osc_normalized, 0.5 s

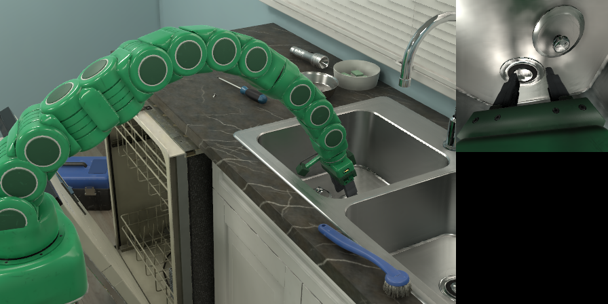R 873 -58 28, 37 -3 -93, 7 100 0, 51. Camera -85 -1237 974, 40 78 -48, 89 -46 0

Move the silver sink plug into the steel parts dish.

[-0.062, 0.070, 0.129, 0.012, -0.006, 0.396, -0.09]
